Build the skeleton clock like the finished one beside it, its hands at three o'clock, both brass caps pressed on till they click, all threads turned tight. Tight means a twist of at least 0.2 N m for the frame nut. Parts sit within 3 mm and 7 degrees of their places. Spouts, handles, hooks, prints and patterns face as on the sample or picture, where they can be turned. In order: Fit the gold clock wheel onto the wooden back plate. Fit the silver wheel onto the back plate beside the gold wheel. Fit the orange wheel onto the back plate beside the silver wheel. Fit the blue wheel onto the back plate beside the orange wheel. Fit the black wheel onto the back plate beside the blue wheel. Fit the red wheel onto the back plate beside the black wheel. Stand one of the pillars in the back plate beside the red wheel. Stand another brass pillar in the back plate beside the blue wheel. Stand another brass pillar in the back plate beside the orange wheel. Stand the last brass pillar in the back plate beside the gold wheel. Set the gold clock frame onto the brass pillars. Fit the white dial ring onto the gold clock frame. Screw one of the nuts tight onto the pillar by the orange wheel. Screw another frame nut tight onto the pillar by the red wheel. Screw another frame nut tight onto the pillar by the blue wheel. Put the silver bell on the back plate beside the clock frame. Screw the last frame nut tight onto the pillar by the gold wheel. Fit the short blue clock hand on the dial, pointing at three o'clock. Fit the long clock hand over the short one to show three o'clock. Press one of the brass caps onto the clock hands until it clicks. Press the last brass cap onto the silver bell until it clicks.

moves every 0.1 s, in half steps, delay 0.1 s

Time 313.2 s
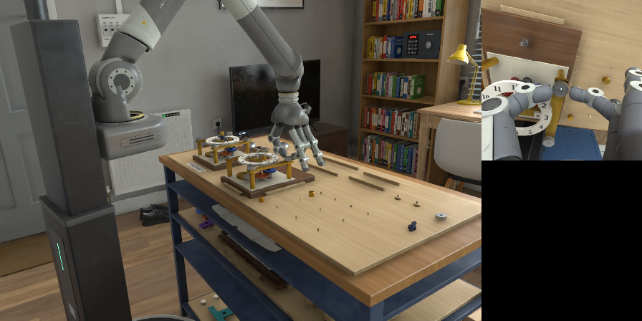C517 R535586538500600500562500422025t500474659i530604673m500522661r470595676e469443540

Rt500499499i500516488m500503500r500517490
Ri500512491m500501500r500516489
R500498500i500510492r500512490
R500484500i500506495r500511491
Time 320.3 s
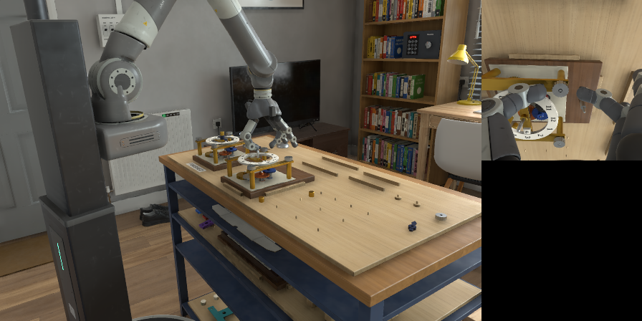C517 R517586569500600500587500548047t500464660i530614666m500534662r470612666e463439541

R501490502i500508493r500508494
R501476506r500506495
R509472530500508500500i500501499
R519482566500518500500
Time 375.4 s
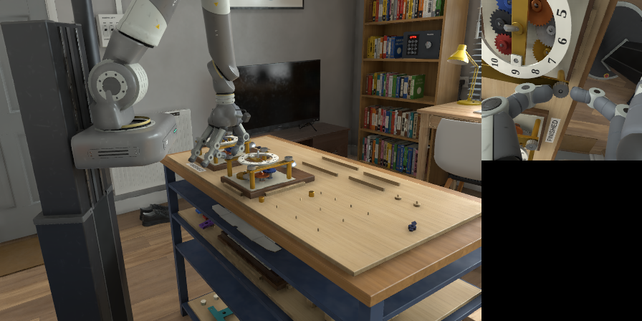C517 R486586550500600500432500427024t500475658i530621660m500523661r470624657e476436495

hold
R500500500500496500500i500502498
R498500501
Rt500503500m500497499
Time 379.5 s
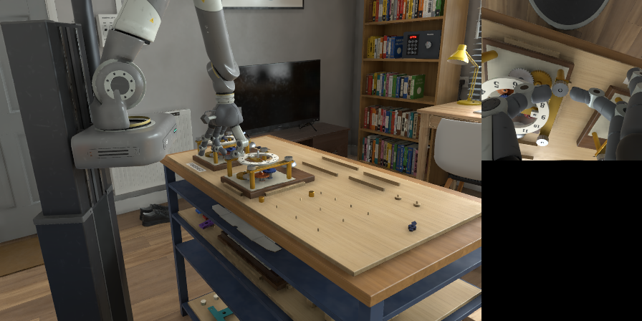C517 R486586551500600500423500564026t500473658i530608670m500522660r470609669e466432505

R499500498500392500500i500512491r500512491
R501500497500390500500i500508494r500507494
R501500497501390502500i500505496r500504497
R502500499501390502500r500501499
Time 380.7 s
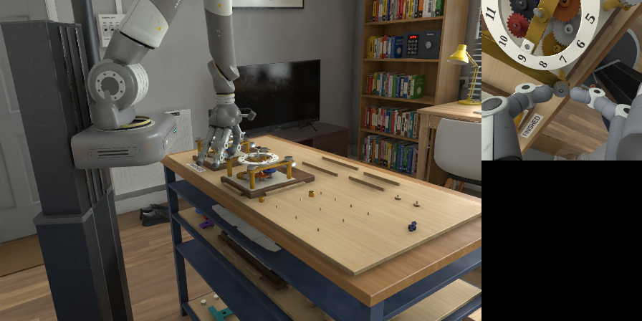C517 R486586550500600500450500414024t500475658i530623659m500522660r470622659e479437492

R497500499500506500500
R498500501500518500500t500505500m500495500r500503497
R500500500500530500500t500499500m500498500
R499500498500536500500t500502498i500501499m500494497r500502498
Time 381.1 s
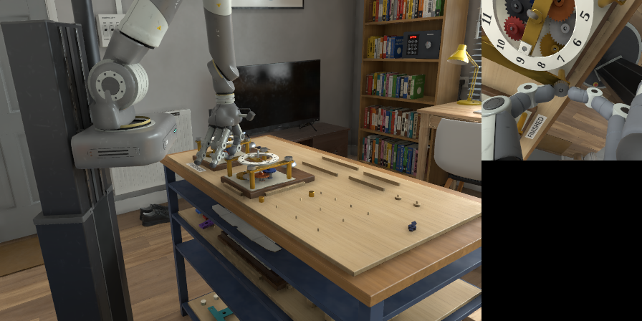C517 R486586551500600500442500419018t500478659i530622659m500519661r470621660e478437493

R499502498500538500500i500499500r500501499
R500502500500536500500t500504497r500501499
R500500500500536500500t500504498i500500499m500495498r500501499
R500500500500536500500i500502498r500501499
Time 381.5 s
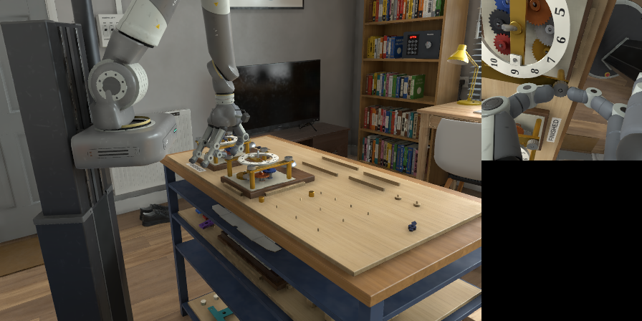C517 R486586550500600500419500441018t500477658i530617664m500518660r470619662e476435495

R500500500500540500500t500505498
R500500500500566500500i500504497m500494498r500501499
R499500503500594500500
R499500503500606500500
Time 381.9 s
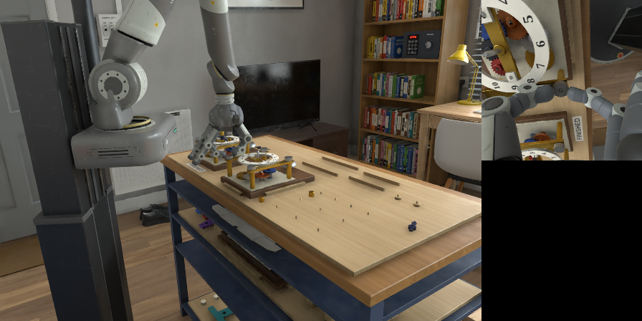C517 R486586551500600500403500477018t500477658i530617664m500518660r470617664e474434497

R501500502500608500500t500506497i500501499m500492497r500502498
R501502502500608500500
R501502502500608500500t500507497i500499501m500490496r500502498
R501500502500608500500t500507496i500498502m500490495r500503498
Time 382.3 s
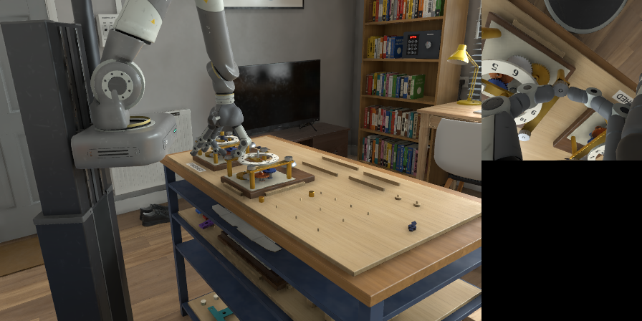C517 R486586551500600500418500557018t500477658i530618662m500518660r470614666e468432503

R501502502500608500500
R500502500500608500500t500508495m500488494r500503497
R500500500500608500500
R500500500500608500500t500510496m500487494r500501499
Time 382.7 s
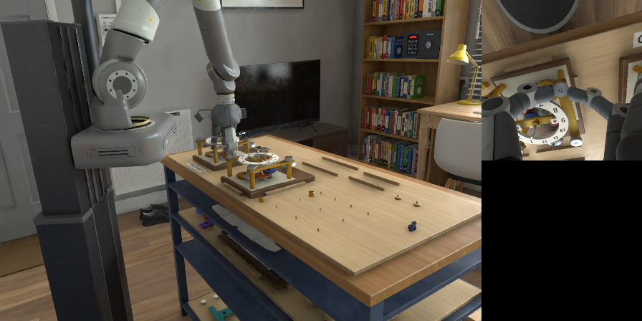C517 R486586551500600500497500600018t500477658i530617664m500518660r470613666e462431509

R500500500500600500500
R500500500500562500500t500511495i500499501m500485493r500503498
hold
Rt500511494i500498501m500484491r500502498
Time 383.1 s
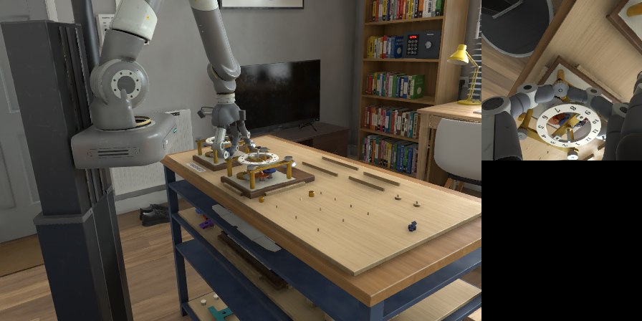C517 R487586551500600500545500590018t500477659i530616664m500518660r470613667e460430511

hold
R498502501500496500500t500509495m500487493
R498502501500488500500t500503498i500504497m500495498r500501500
R498502501500470500500t500499500m500501500r500498502
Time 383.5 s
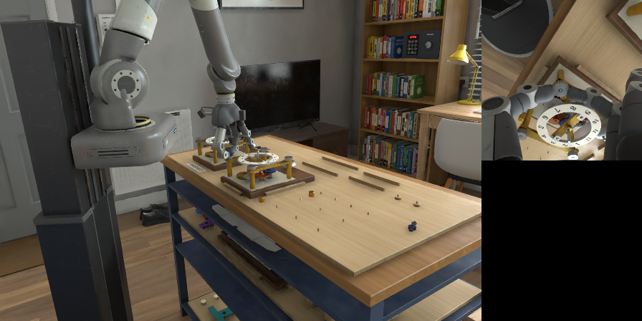C517 R487586551500600500541500591018t500477659i530610669m500518660r470614665e460430511

R498502501500436500500t500498500m500502500r500498502
R497502499500404500500t500496500m500504500r500500501e514502489
R499500498500390500500m500504500r500501500
R500500500500390500500t500498500i500505496m500504500r500504497
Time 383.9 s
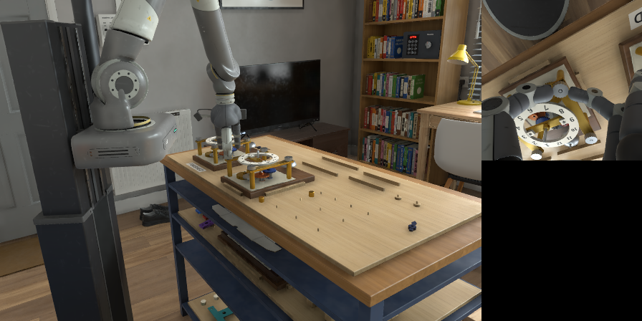C517 R486586551500600500489500599022t500475659i530613667m500520660r470612668e462431509

R500500500500390500500t500501500i500506495m500502500r500509493
R499500498500390500500i500505496r500509493
R498500497500390500500i500505496r500507494
R499500498500390500500i500505496r500505495
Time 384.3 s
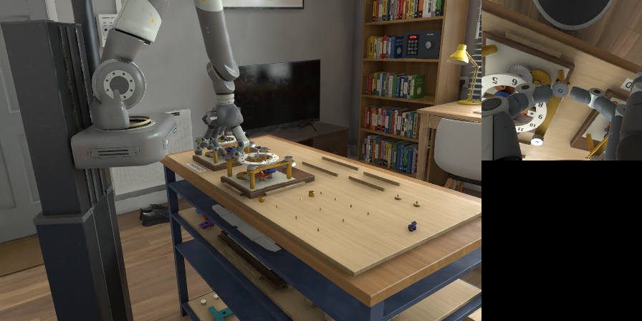C517 R486586551500600500418500557025t500475658i530616665m500523660r470620661e467432505

R502500499500390500500i500505496r500504496
R502500499500392500500i500505496
R501500497500390500500t500500499i500505495
R499500498500390500500
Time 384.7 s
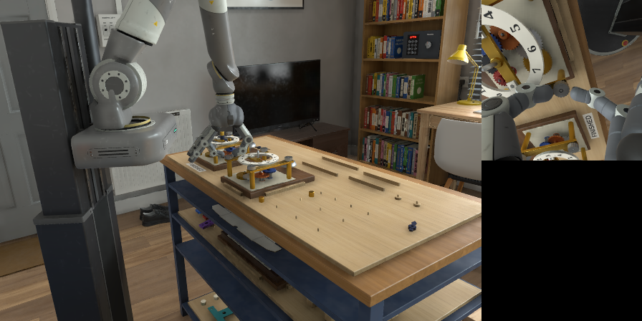C517 R486586551500600500403500477024t500475659i530621661m500523660r470624657e473434499

R502500499500390500500i500504496
R502500499500398500500
R500500500500438500500i500505496
R500500500500480500500i500505496
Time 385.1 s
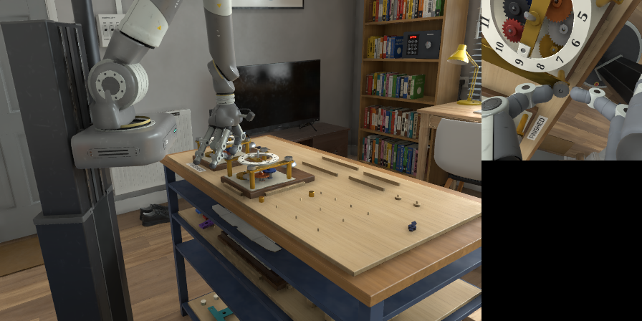C517 R486586550500600500449500414024t500475658i530621660m500523660r470624657e479437493

Ri500505496
Ri500502498
Rt500504500m500495499
R499500498500502500500t500505500
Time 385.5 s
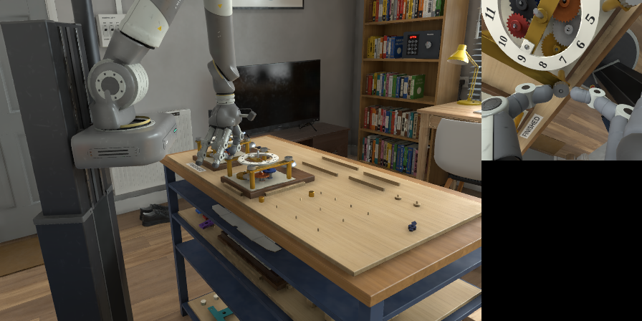C517 R486586550500600500450500413024t500475658i530625657m500523660r470624657e479437493

R497500499500506500500m500495500
R497500499500520500500t500499500m500495500
R497500499500536500500t500505497i500497503m500491496r500497502
R497500499500564500500t500509495i500493506m500486492r500494505
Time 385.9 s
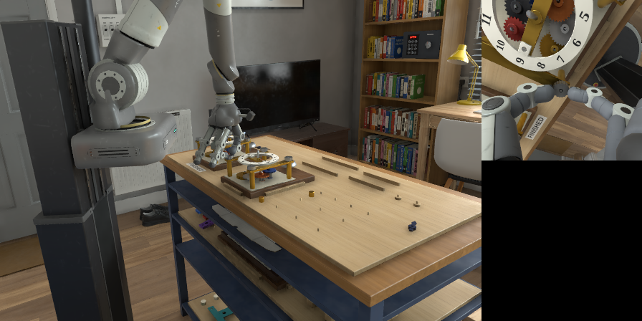C517 R486586550500600500441500419018t500477658i530625657m500518660r470624657e479437493

R500502500500590500500t500509495i500493506m500489493r500493506
R500500500500600500500t500511495i500494505m500486493r500494505
R500500500500602500500i500494505r500493505
R500500500500604500500i500494505m500485492r500492506
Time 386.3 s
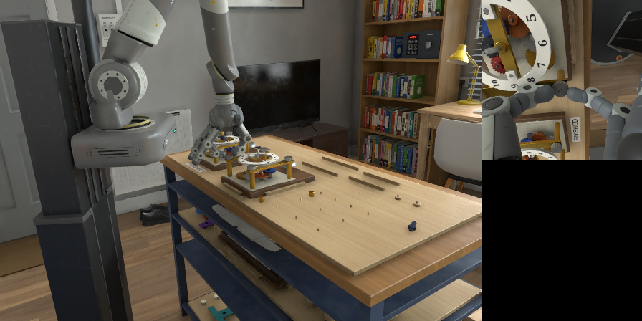C517 R486586551500600500404500473018t500477658i530618663m500518660r470617663e474435497

R498502501500600500500t500511494i500496503m500484491r500493505
R498502501500582500500t500512494i500499501m500483491r500494504e477492524
R500502500500564500500t500512493m500482490r500494504
R500500500500556500500
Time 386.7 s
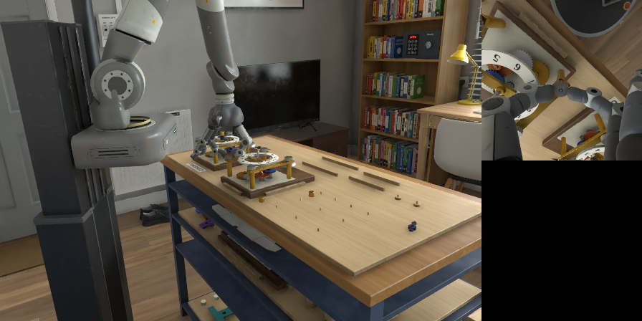C517 R486586551500600500409500541018t500477658i530612667m500518660r470609669e469432502

R500500500500554500500t500513493i500500499m500481489r500495503
R500500500500554500500
R500500500500554500500t500514492i500499500m500479488r500497502
R500500500500554500500
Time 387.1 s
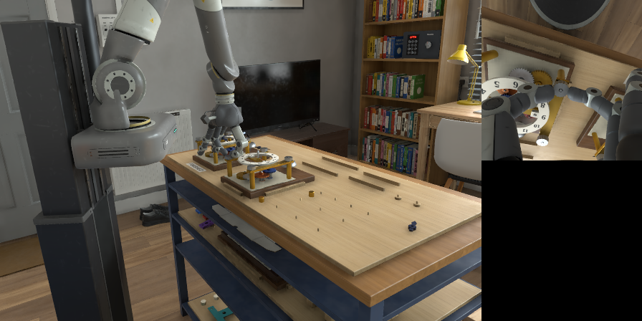C517 R486586551500600500438500578018t500477658i530608670m500518660r470604672e466431506

R500500500500554500500t500515491i500504497m500478487r500497501
R500500500500554500500
R500500500500556500500t500516491i500504497m500477486r500498501
R500500500502556499500m500476486r500498501
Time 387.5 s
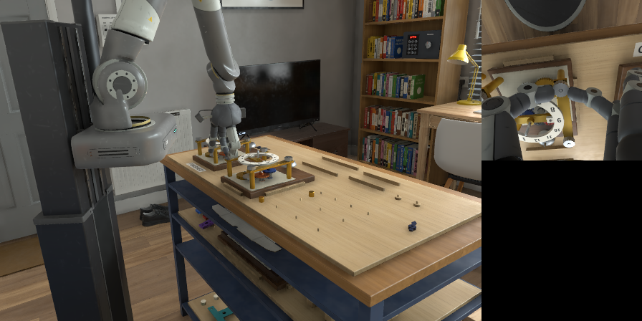C517 R486586551500600500470500596018t500477658i530606671m500518660r470601673e464431507

R500500500502554499500
R500500500500554500500t500517490i500504498m500475485r500497502
R501502502501552502500m500474484r500497501
R501502502500532500500
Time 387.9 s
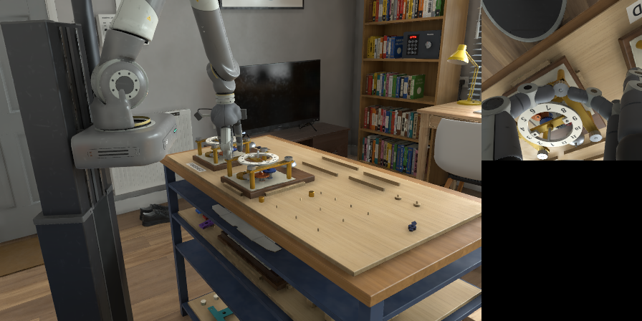C517 R486586551500600500517500599017t500477659i530607671m500518660r470598675e461431510

R500500500500510500500t500518489i500500499m500474483r500497501
R498500501i500497502
Ri500495503
R498500501500498500500t500514492i500495503m500480488
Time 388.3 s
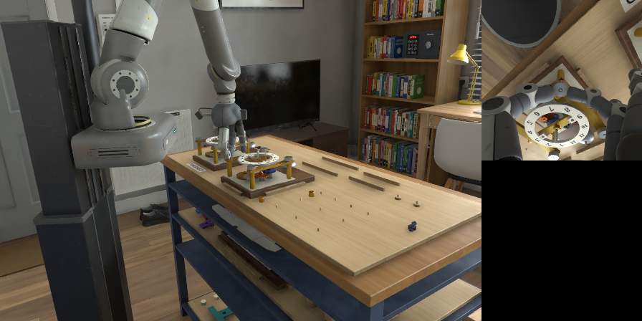C517 R487586551500600500521500598017t500478659i530607670m500518660r470596676e461431510

R498500501500488500500t500505498i500499500m500493497
R498500501500472500500t500499500i500503498m500501500r500501500
R498502501500438500500t500498500m500502500
R498502501500408500500t500496500m500504500
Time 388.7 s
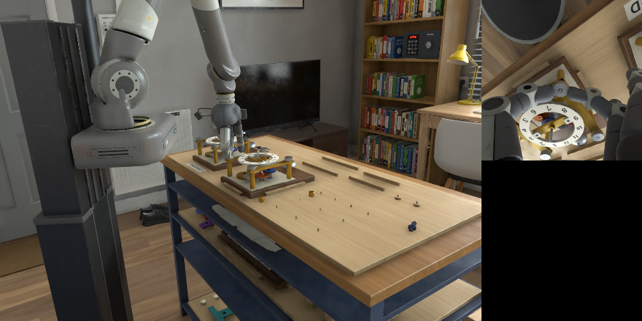C517 R486586551500600500504500600018t500477659i530606671m500518660r470596676e461431510

R500500500500394500500m500504500
R499500498500390500500t500497500
R498500497500392500500t500500499i500508494m500502500r500512493
R499500498500392500500i500513491r500517490
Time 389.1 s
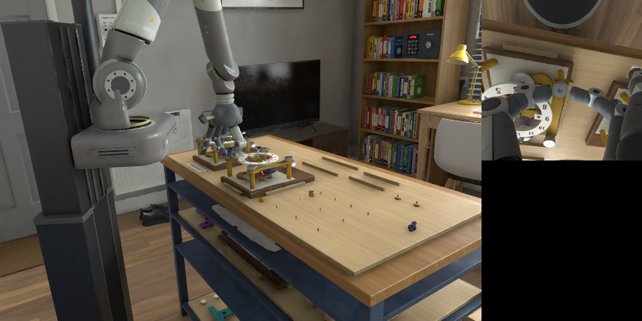C517 R486586551500600500431500572025t500474659i530607670m500522660r470597676e466432506

R502500499500392500500i500514490r500520488
R501500497500392500500t500501500i500510492r500515490
R501500497500392500500t500501500i500505495r500512491
R502500499500400500500i500503497
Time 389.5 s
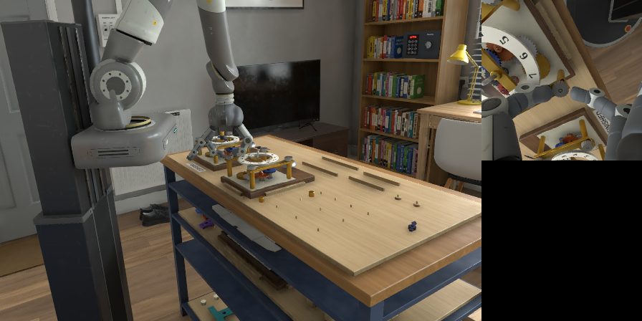C517 R486586551500600500401500487025t500474658i530622659m500523660r470619662e472434499

R500500500500438500500i500503498r500505496
Rr500502498
R500500500500498500500
hold
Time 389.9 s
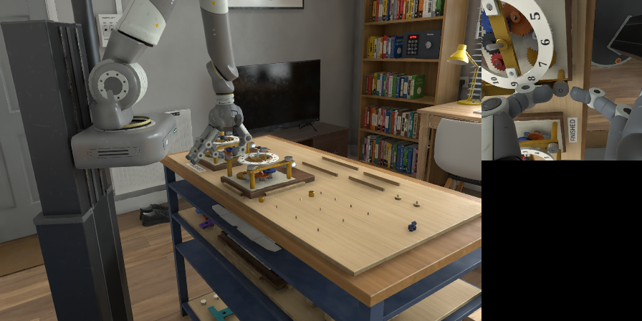C517 R486586551500600500408500460025t500475658i530624658m500523660r470623659e474435497

Ri500502498r500503497
Rt500504500i500502498m500495500r500503497
Rt500505500
R499500498500502500500m500495500
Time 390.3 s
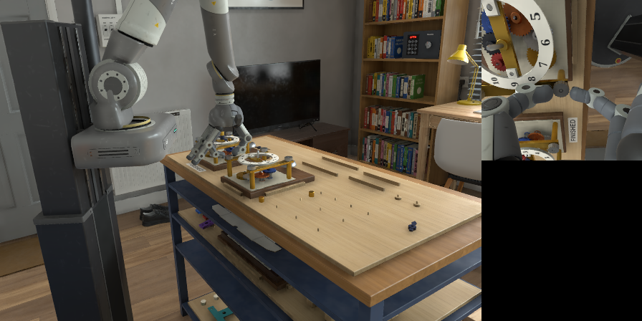C517 R486586551500600500408500460021t500476658i530623659m500521661r470622660e474435497

Rt500504500m500494500
Rt500501498i500502498m500495497r500503497
R499500498500502500500t500508495i500499501m500485491r500500499
R500500500500506500500t500514491i500495504m500477485r500496503
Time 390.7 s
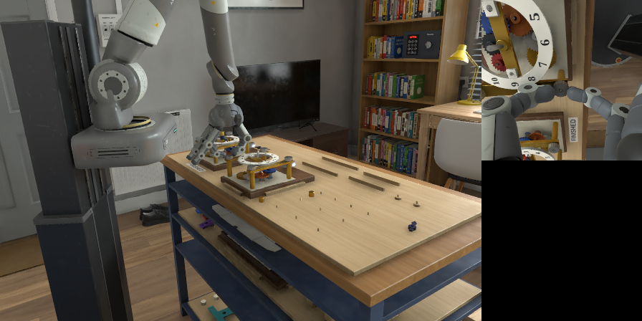C517 R486586551500600500408500461017t500477658i530622660m500517660r470620661e474435497

R500500500500518500500t500517490i500492506m500475484r500494505
R500500500500532500500t500518490i500491507m500473483r500494505
R500500500501546502500i500492506r500496503
R500500500501554502500i500492505r500496503
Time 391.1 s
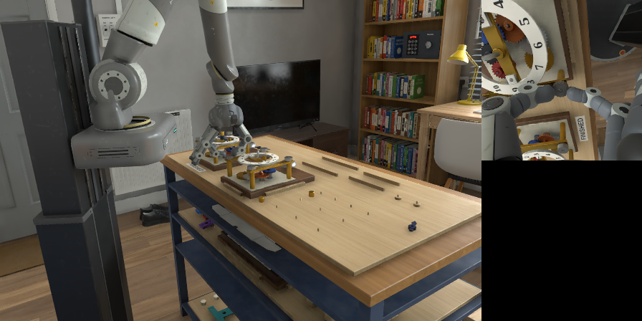C517 R486586551500600500403500478016t500478658i530614666m500517660r470613667e473434498

R500500500500558500500i500493505
R500500500498562501500i500494504r500497502
R500500500498562501500i500494503
R500500500500560500500i500499500
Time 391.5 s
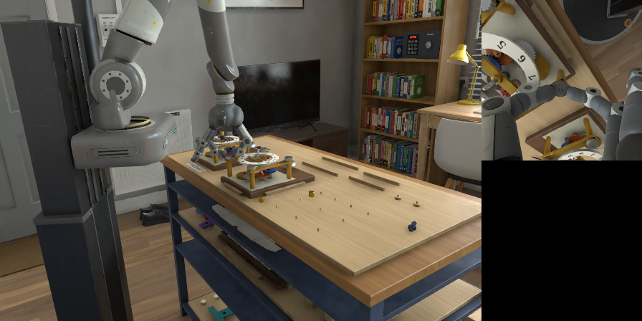C517 R486586551500600500402500521016t500478658i530606671m500517661r470609670e471433500

R500502500502560499500i500499500
R500502500500558500500i500496502r500499500
R500502500500546500500
R501502502500530500500t500518488i500495503r500498501
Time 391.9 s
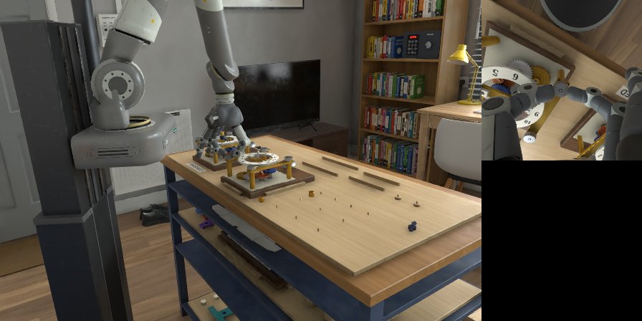C517 R486586551500600500419500559017t500477659i530602673m500518661r470607671e468432503

R500502500501522502500i500496502r500495503
R500502500501520502500
R500502500500520500500
R500502500500524500500
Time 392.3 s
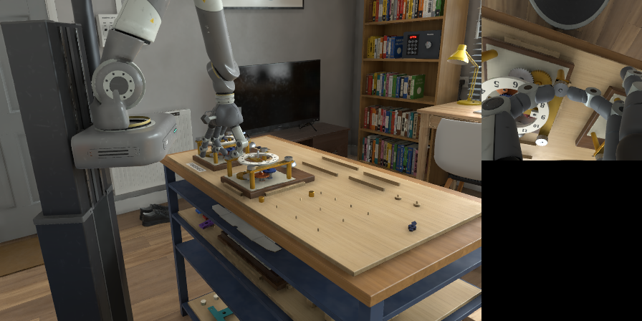C517 R486586551500600500431500572017t500478659i530597676m500518661r470603673e467432504

R500502500500538500500
R500502500500550500500
R501502502500558500500
R500502500500558500500
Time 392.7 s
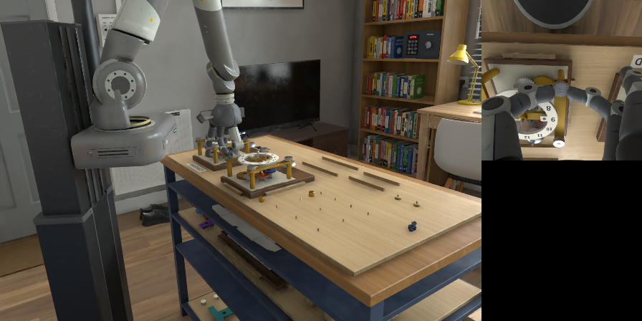C517 R486586551500600500456500590016t500478659i530597676m500517661r470602674e465431506

R499500498500486500500
R500500500
hold
hold
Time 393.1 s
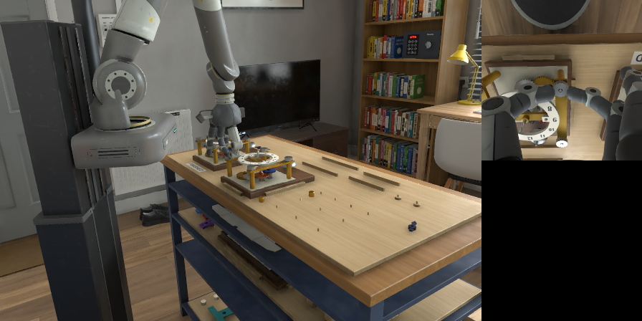C517 R486586551500600500455500589016t500478659i530597676m500517661r470602674e465431506

hold
R501500502500516500500
R501500502500532500500
R501500502500536500500
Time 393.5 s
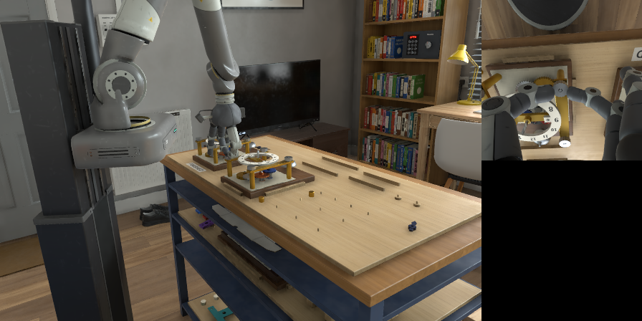C517 R486586551500600500463500593017t500477659i530597676m500517661r470602674e465431506

R500502500500534500500
R500502500500524500500
hold
hold
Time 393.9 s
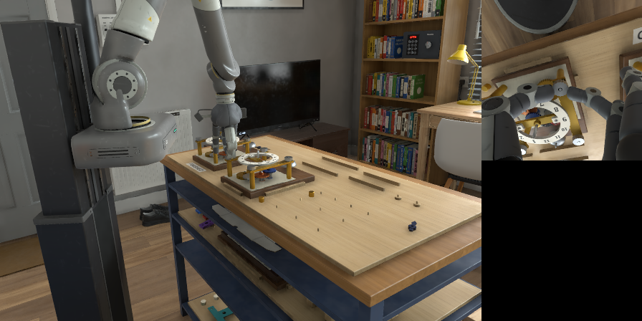C517 R487586551500600500481500598017t500477659i530597676m500518661r470602674e464431508

R500500500500500500500
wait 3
Rt500517490i500499500m500477486r500499500
Rt500507496m500490495
R500500500500504500500t500499500i500501500m500500501r500501500
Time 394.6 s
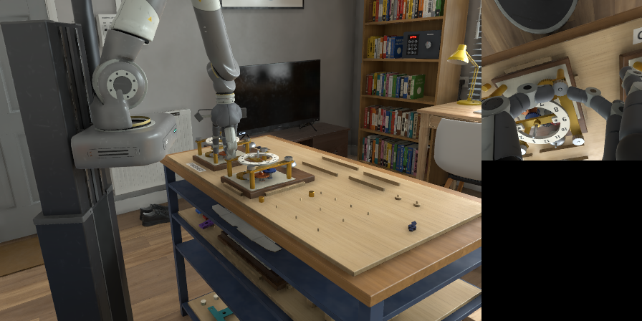C517 R487586551500600500480500598017t500477659i530596676m500517661r470601674e463431508

Rt500498500i500501500m500502500r500501500
Rt500496500m500504500
Rt500495500m500505500
Rt500493499i500511494m500509499r500509494
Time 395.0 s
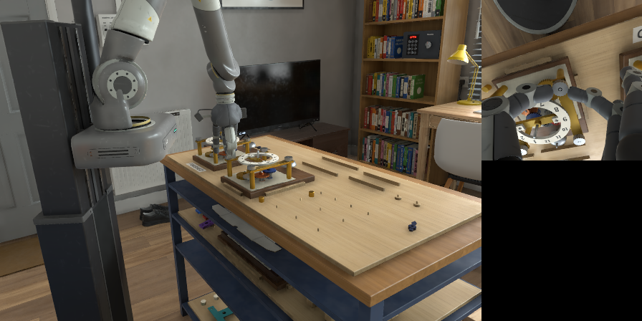C517 R487586551500600500482500598022t500475659i530597676m500519661r470602674e463431508

Rt500496499i500519488r500511493
Rt500498499i500520487m500505499r500512492
Ri500517488r500512491
Rt500501500i500511491r500510492
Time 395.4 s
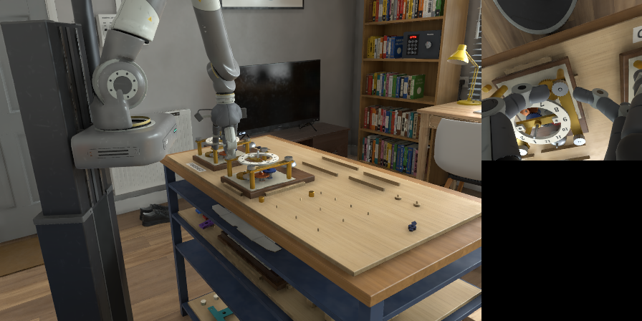C517 R487586551500600500482500598033t500470658i530615665m500527660r470612667e463431508

R499488498r500510492
R499470498500502500500i500504497r500507494
R512448488500508500500
R528432476500516500500
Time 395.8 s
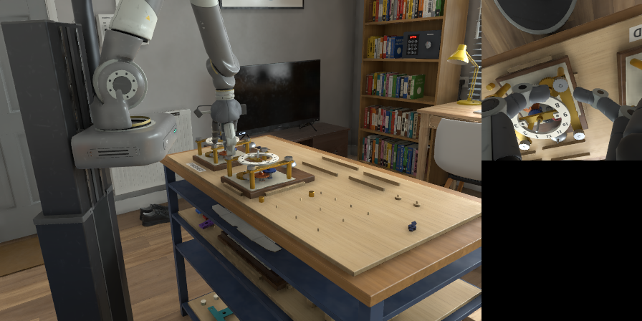C517 R487581551500600500483500599033t500471658i530624658m500527660r470624658e461429506

R556444454501530502500r500502498
R580470432499546503500
R596496420499554503500
R598514419500556500500
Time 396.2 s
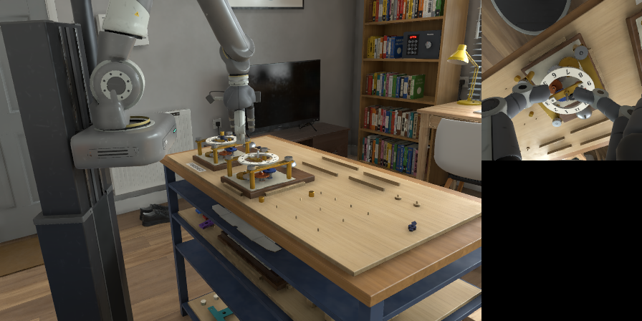C517 R503572537499600501515499599033t500471658i530625657m500527660r470622659e456426496

R595522418499556498500
R595524418497554499500
R597524417499554498500
R597524417499554498500
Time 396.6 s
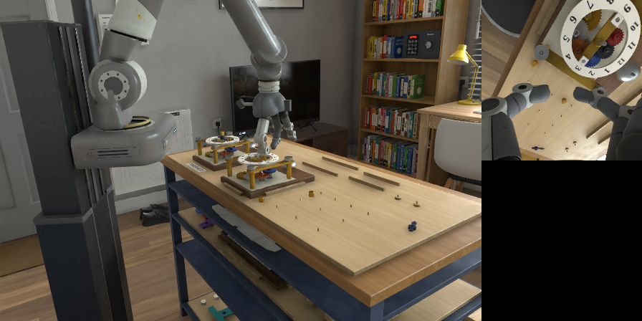C517 R524577519499600501555500584033t500471658i530625657m500527660r470622659e468431492

R595524418499554498500
R596524420499554498500
R596524420499554498500
R595524418499554498500
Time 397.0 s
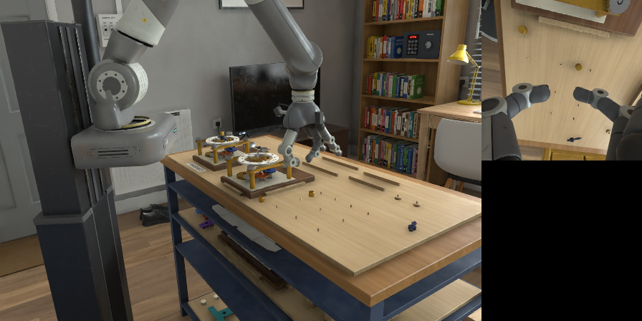C517 R545582501499600500584500554033t500471658i530625657m500527660r470622659e481439488

R595524418499554498500
R596526420499554498500
R596526420499554498500
R596524420499554498500
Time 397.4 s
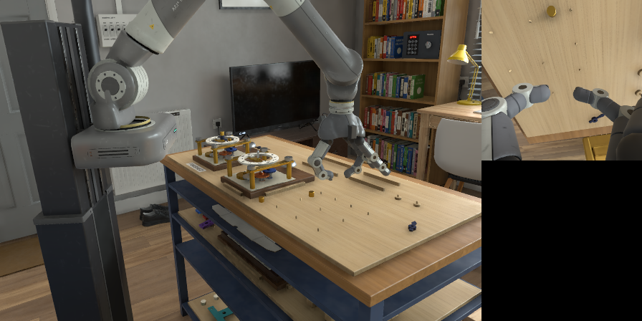C517 R566588483499600500599501515033t500471658i530625657m500527660r470622659e495451484

R596524420499554498500
R594524421501554497500
R588524425501550497500
R577524434499544498500
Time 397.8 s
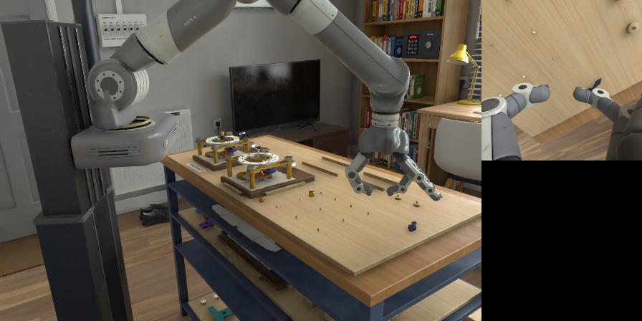C517 R587593465499600501597501474033t500471658i530625657m500527660r470622659e507467479

R564526447498536497500
R550526460498528497500
R530522477501516497500
R514520489501508497500
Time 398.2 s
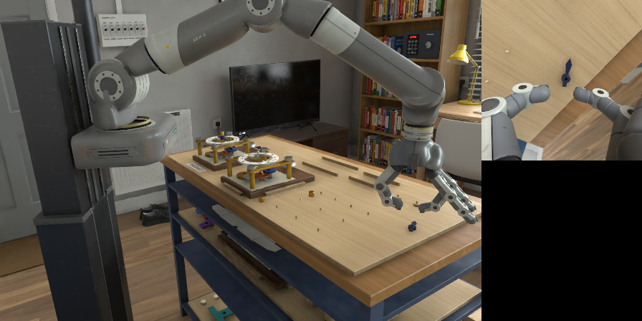C517 R597598456499600500589501455033t500471658i530625657m500527660r470622659e513479476

R505514497
hold
hold
hold
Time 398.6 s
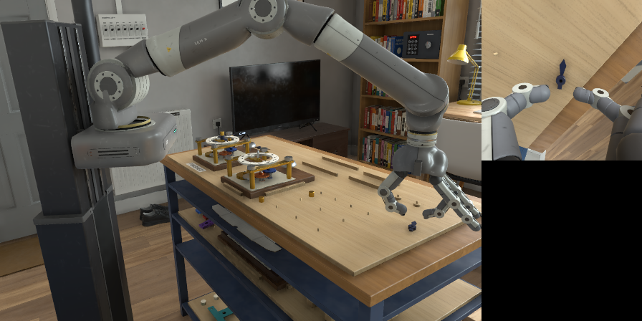C517 R598600455500600500588500453033t500471658i530625657m500527660r470622659e515482475

hold
R501510502t500502500m500498500r500502498
R501522502t500505500m500495500
R500532500498500501500
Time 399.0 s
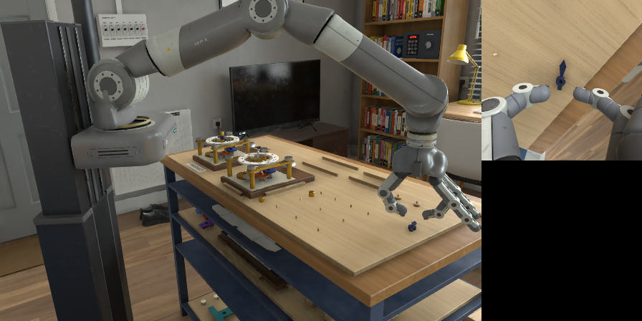C517 R598602455500600500588500453031t500472658i530625657m500526660r470622659e515483475

R500532500t500504500m500495500
R498524501t500503500m500495500
R498514501m500495500
Rt500503500m500495500
